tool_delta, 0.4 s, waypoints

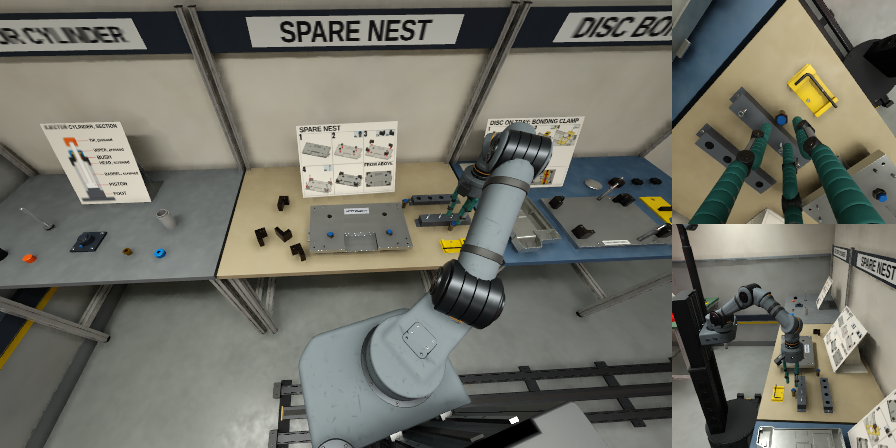R 455 695 593, -1 100 0, 5 0 -100, 39. Base. Head -17 52. Camera 786, 0 78 62, 100 0 0

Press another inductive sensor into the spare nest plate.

R509498513501501500500 B500500500
